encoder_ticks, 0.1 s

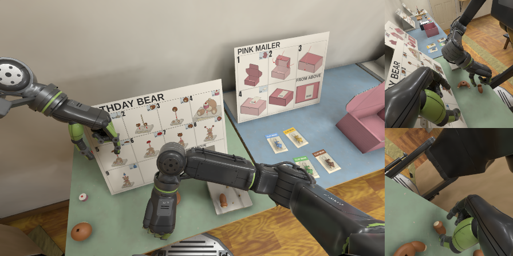R joints 40 7 -76 102 80 -92 -100, 194 90 44, 0 30 -95, -100 -4 -1, 20, tips 15 22 124, 16 72 125, 6 43 75, -10 40 66, -21 39 60. L joints 62 72 -62 114 123 -76 -30, 318 219 230, -41 -11 -91, -26 97 0, 28, tips 15 -17 125, 15 -77 126, 6 -43 74, -10 -40 66, -22 -40 59. Torso joints 468. Base. Head 0 53. Camera 96 2 628, 60 0 -80, 0 -100 0
2503,2124,1183,3205,2959,1003,908,20,15,22,124,16,72,125,6,43,75,-10,40,66,-21,39,60,2757,2868,1342,3350,3445,1181,1709,28,15,-17,125,15,-77,126,6,-43,74,-10,-40,66,-22,-40,59,468,0,0,2048,2048,2654

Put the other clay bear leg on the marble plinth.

2492,2112,1169,3167,2942,1020,879,18,15,24,124,15,70,125,6,43,74,-10,40,67,-21,39,60,2757,2868,1342,3350,3445,1181,1709,29,15,-17,125,15,-77,126,6,-43,74,-10,-40,66,-21,-40,59,468,0,0,2048,2048,2654
